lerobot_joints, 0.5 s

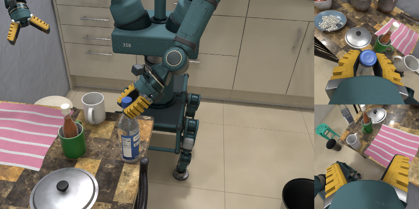R joints 31 13 -17 117 51 52 57, 437 -402 270, 52 52 -68, 62 -77 -11, 87. L joints -1 52 4 90 71 22 58, 695 0 208, 46 -67 -59, -83 -56 0, 25. Torso joints 105. Camera 1387 191 780, -78 -11 -62, -15 99 1
{"right_j1.pos": 31.2, "right_j2.pos": 13.1, "right_j3.pos": -17.0, "right_j4.pos": 117.4, "right_j5.pos": 51.5, "right_j6.pos": 51.5, "right_j7.pos": 56.5, "right_grip.pos": 100, "left_j1.pos": -1.2, "left_j2.pos": 51.7, "left_j3.pos": 3.9, "left_j4.pos": 89.7, "left_j5.pos": 70.6, "left_j6.pos": 22.0, "left_j7.pos": 58.0, "left_grip.pos": 29, "t1.pos": 104.7}

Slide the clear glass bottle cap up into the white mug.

{"right_j1.pos": 31.2, "right_j2.pos": 13.1, "right_j3.pos": -17.0, "right_j4.pos": 117.5, "right_j5.pos": 51.5, "right_j6.pos": 51.5, "right_j7.pos": 56.5, "right_grip.pos": 100, "left_j1.pos": -8.2, "left_j2.pos": 44.8, "left_j3.pos": -2.5, "left_j4.pos": 90.0, "left_j5.pos": 63.8, "left_j6.pos": 26.3, "left_j7.pos": 71.4, "left_grip.pos": 2, "t1.pos": 104.8}
